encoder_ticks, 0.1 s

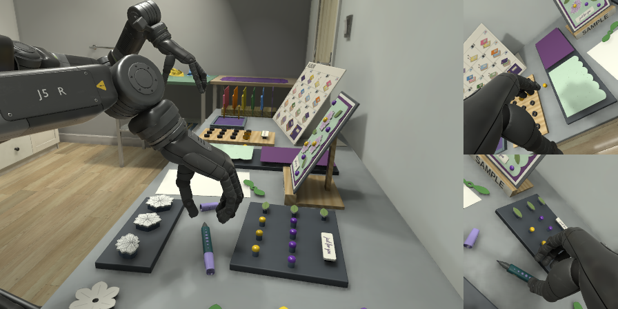R joints 99 42 -88 97 64 -65 50, 602 -147 68, -1 4 -100, 98 20 0, 28, tips 15 26 124, 21 68 126, 4 68 125, -12 69 122, -27 71 109. L joints 70 69 -27 119 73 -97 37, 462 347 189, 0 0 -100, -100 0 0, 96, tips 15 12 123, 21 -106 124, 4 -106 125, -13 -107 122, -28 -104 102. Torso joints 182. Base. Camera 664 -625 325, -5 95 -32, 100 6 3
3175,2527,1052,3156,2778,1311,2612,28,15,26,124,21,68,126,4,68,125,-12,69,122,-27,71,109,2849,2838,1737,3402,2875,941,2468,96,15,12,123,21,-106,124,4,-106,125,-13,-107,122,-28,-104,102,182,0,0,2048

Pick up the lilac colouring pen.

3160,2529,1049,3155,2764,1324,2616,28,15,25,124,21,68,125,4,69,125,-12,69,122,-27,70,109,2849,2838,1737,3402,2875,941,2468,96,15,12,123,21,-106,124,4,-106,125,-13,-107,122,-28,-104,102,182,0,0,2048
